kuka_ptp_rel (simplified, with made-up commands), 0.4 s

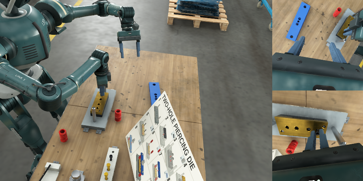R joints 77 6 -84 90 -103 94 -131, 410 54 77, 0 1 -100, -55 83 0, 12. L joints 71 65 -57 110 -85 76 -12, 482 233 212, 31 -44 -84, -81 -58 0, 72. Torso joints 378. Base. Camera 876 -784 925, -24 71 -66, 93 37 6

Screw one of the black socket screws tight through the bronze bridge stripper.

R: PTP_REL {A1 -0.74, A2 -0.03, A3 -0.75, A4 -0.48, A5 -0.71, A6 -0.90, A7 -0.31}
R: GRIP(0.4)
L: PTP_REL {A1 -0.02, A2 -0.09, A3 -0.03, A4 -0.19, A5 0.00, A6 0.01, A7 -0.11}
